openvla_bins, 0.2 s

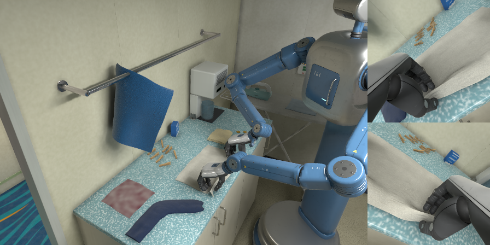R 308 219 1625, -4 86 51, -82 -32 48, 30, tips 22 40 177, 30 89 178, 6 92 178, -18 87 173, -39 89 155. L 151 340 1416, -3 85 52, 82 32 -47, 26, tips 21 -41 177, 30 -86 178, 6 -90 178, -17 -87 173, -39 -87 155. Camera 1034, 0 -86 -51

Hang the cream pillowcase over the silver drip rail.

128 128 128 128 128 128 39 127 130 128 128 127 128 128 127 128 128 125 128 128 125 128 128 128 128 128 128 128 31 128 126 128 128 129 129 128 131 128 128 131 128 128 131 128
